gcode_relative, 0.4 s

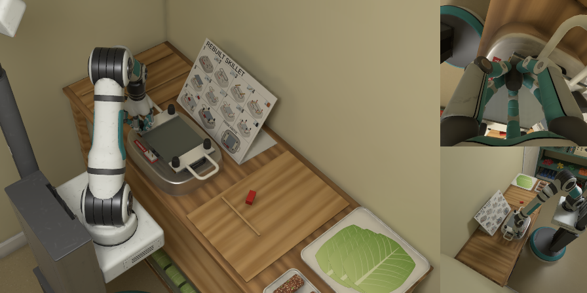R 415 402 116, 0 0 -100, 88 -48 0, 23, tips 0 -20 147, 19 -6 147, 11 16 146, -12 15 146, -18 -6 146. Base. Camera -269 -794 1556, 44 49 -75, 77 -64 4

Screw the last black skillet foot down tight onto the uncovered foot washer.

G91 G1 X0.3 Y-0.8 Z-0.2 A0.1 B0.0 C-45.0 S8.3
